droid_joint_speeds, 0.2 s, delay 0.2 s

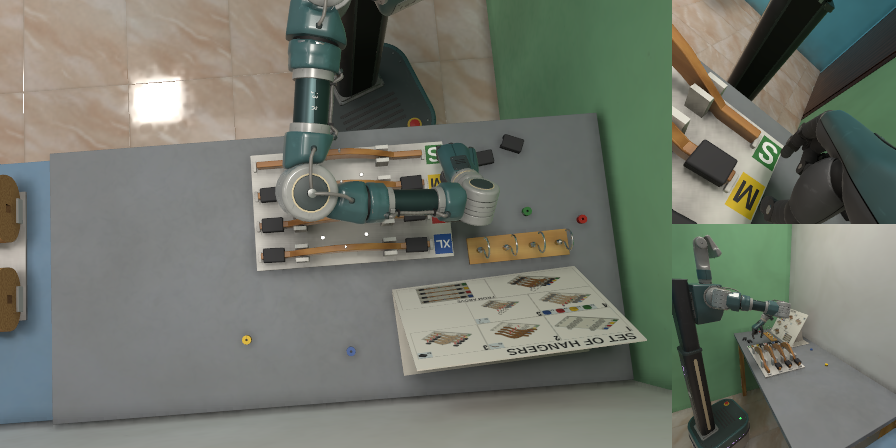R joints 77 34 -98 99 114 -82 -102, 383 -43 867, 0 1 -100, -95 32 0, 29, tips 15 16 124, 15 77 125, 6 44 74, -10 40 63, -21 39 59. Torso joints 709. Base. Camera 540 -372 2119, -12 5 -99, 44 90 -1

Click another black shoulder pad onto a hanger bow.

[-0.11, -0.59, 0.05, -0.53, -0.02, -0.04, -0.07, 0.69, 0.000, 0.000, 0.000, 0.000, 0.000, 0.000, 0.000, 0.000, 0.000, 0.000, 0.000, 0.000, 0.000, 0.000, 0.000, 0.014, 0.000, 0.000, 0.00]
